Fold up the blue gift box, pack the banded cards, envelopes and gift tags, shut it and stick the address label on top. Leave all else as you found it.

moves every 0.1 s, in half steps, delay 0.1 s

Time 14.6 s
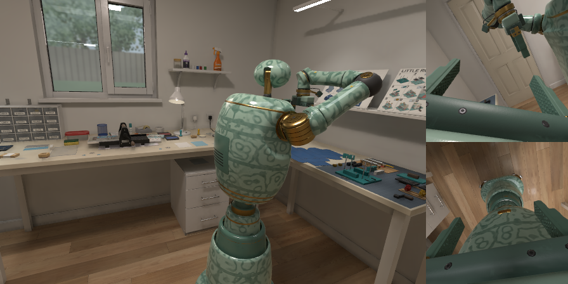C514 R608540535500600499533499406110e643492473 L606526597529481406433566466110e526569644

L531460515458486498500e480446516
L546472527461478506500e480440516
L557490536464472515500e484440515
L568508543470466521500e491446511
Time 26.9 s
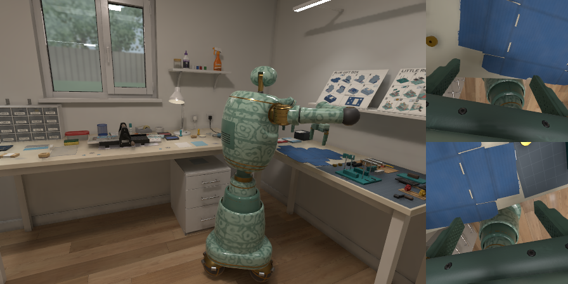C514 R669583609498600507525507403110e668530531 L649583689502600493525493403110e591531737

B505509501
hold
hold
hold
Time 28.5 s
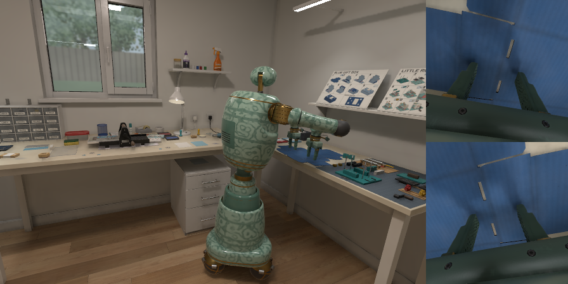C514 R674618628498600506524507403060e672549553 L661617682501600494524493403060e602552729

R500508500 L498508500
hold
hold
R505504515502496500500 L493504509498496500500
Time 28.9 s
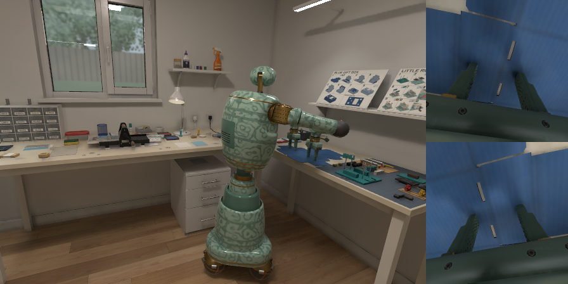C514 R673618628499600506524506403060e672550553 L661618682502600494524494403060e602553729

R509504529502490500500 L488502523498490500500
R522504544502484500500 L490502535498484502500
R533504552502482500500 L496504540500480502500
R536504542502484500500 L503504530500484500500
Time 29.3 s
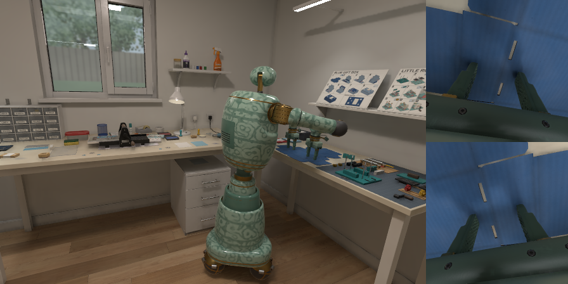C514 R676618634498600505532506405060e673551559 L659618687502600494532493405060e600553732

R531504527504488500500 L506504519500488500500
R521504514504492500500 L507504511
R506500503 L499500506
R485480484 L478480502
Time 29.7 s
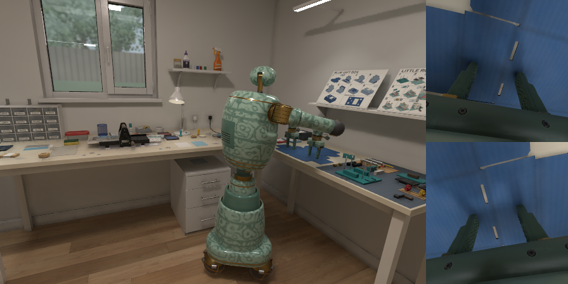C514 R681618639497600506538507408060e673551565 L660618690502600494539494408060e598552733

R467462467 L452460501
R448464453 L428464497
R437484444 L416484494
R436498439 L414498496
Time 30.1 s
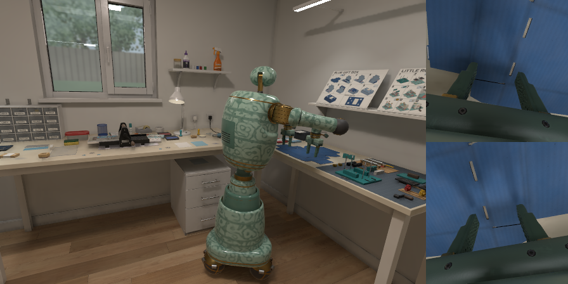C514 R674613631498600507539507408060e673548558 L649613690503600494539494408060e593549739

R439502444 L418502496
R461514464 L446514497
R485528484 L478528500
R498532498 L498532500
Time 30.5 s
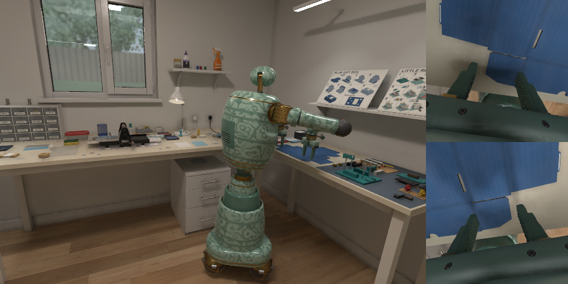C514 R664614622498600507539507408060e671548547 L635614690503600494539493408060e583548744

R498526504 L503526494
R495514508 L503514490
R495506508 L501506492
R495506508 L503504494
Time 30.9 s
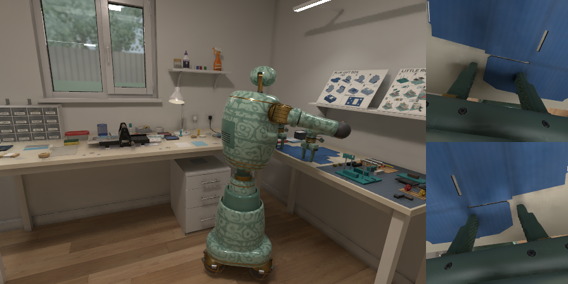C514 R664619622498600506539506408061e671551548 L636619689503600495539494408061e584551743

hold
hold
hold
R487504511504502502500 L503504488496502500500
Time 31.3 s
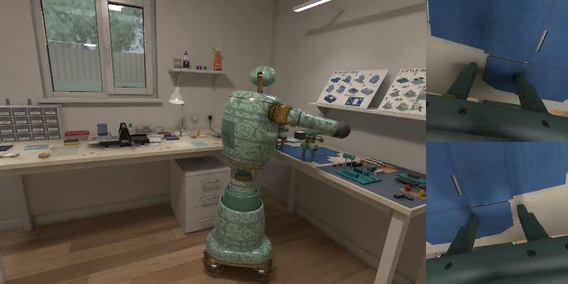C514 R664619623498600505539505408061e671551549 L636619689502600495539495408061e585551743

R480502516504504502500 L506504478496504500500
R482502516 L506504480
R489500513 L503504486
R493494509
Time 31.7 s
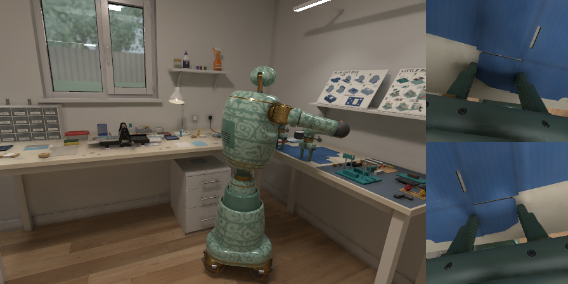C514 R661619625498600505538505407061e672551551 L636619687502600496538495408062e587552742

R493484509 L503502490
R493472511
R493464513
R490460519508500503500
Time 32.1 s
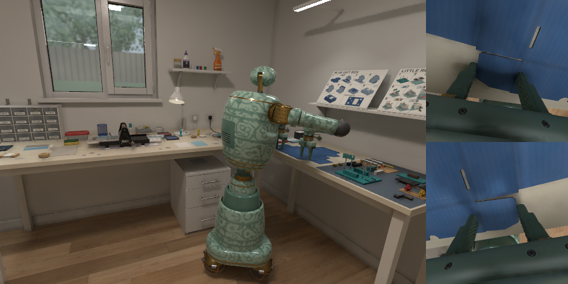C514 R661615625498600505537505407061e672549552 L636619687501600496538496407062e587551742

R489458525512500503482
R489460527519500508500
R485470535525500511478
R485486535525500511500
